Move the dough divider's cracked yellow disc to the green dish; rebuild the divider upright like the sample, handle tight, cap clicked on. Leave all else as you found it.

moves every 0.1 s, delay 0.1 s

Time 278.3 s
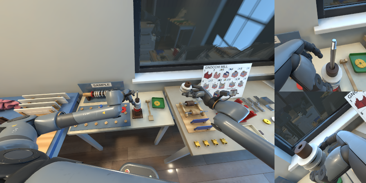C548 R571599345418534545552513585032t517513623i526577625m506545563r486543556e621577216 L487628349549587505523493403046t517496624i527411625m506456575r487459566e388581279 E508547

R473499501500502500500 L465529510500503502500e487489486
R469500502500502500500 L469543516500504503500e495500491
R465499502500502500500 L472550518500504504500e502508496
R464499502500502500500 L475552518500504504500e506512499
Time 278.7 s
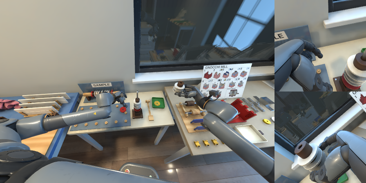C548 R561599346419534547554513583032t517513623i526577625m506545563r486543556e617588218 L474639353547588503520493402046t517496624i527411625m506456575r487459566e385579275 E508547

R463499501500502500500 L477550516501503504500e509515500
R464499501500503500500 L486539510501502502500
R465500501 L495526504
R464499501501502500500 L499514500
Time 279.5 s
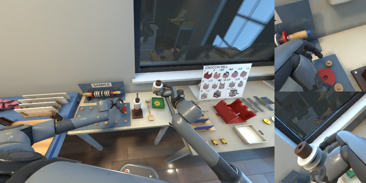C548 R528599347423534553560513579032t517513623i526577625m506545563r486543556e592613231 L465663359543590501515494401046t517496624i527411625m506456575r487459566e389587274 E508547

R481499500
R487500500
R493500500
hold
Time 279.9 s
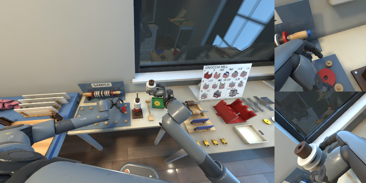C548 R521599348424534555561513578032t517513623i526577625m506545563r486543556e588615233 L465663359543590501515494401046t517496624i527411625m506456575r487459566e389587274 E508547

hold
R500500500500501500500
hold
hold
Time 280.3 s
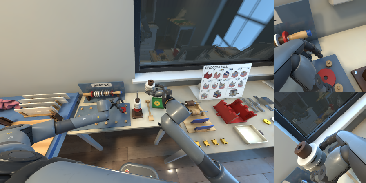C548 R521599348424534555562513577032t517513623i526577625m506545563r486543556e587616233 L465663359543590501515494401046t517496624i527411625m506456575r487459566e389587274 E508547

R498500500
R494500500
R489499501
R484499502
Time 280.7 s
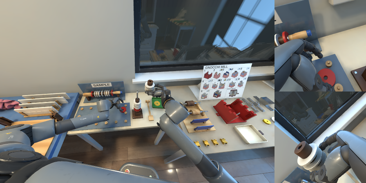C548 R519599348424534555562513577032t517513623i526577625m506545563r486543556e585617235 L465663359543590501515494401046t517496624i527411625m506456575r487459566e389587274 E508547

R478500503e488504512
R475500503
R475499503
R476500502
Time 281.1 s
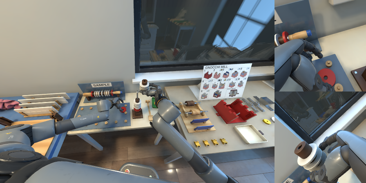C548 R509599349424534555562513577032t517513623i526577625m506545563r486543556e578619240 L465663359543590501515494401046t517496624i527411625m506456575r487459566e389587274 E508547

R481503501
R487507501
R494509501
R498510500
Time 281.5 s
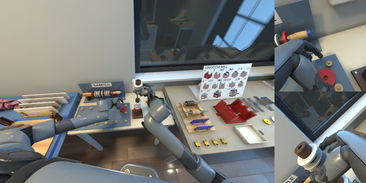C548 R502601350424534555562513577032t517513623i526577625m506545563r486543556e573620241 L465663359543590501515494401046t517496624i527411625m506456575r487459566e389587274 E508547

R500510500
R500510500e503499496
R500510500e504499497
R500510499e501501496
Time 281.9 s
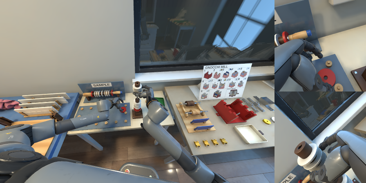C548 R502606350424534555562513577032t517513623i526577625m506545563r486543556e574620239 L465663359543590501515494401046t517496624i527411625m506456575r487459566e389587274 E508547

R500510499
R500510500
R500512500
R500513500
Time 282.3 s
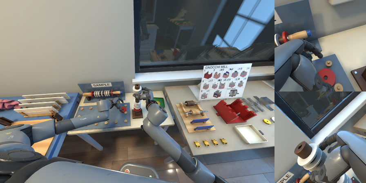C548 R502610350424534555562513577032t517513623i526577625m506545563r486543556e573620238 L465663359543590501515494401046t517496624i527411625m506456575r487459566e389587274 E508547

R500515500
R500515500
R501514500
R501514500
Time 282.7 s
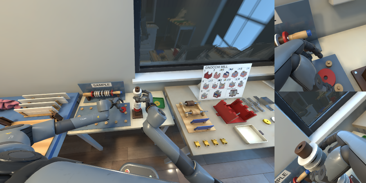C548 R502616350424534555562513577032t517513623i526577625m506545563r486543556e572621235 L465663359543590501515494401046t517496624i527411625m506456575r487459566e389587274 E508547

R500515500e500500496
R500515500
R500515500
R500514500
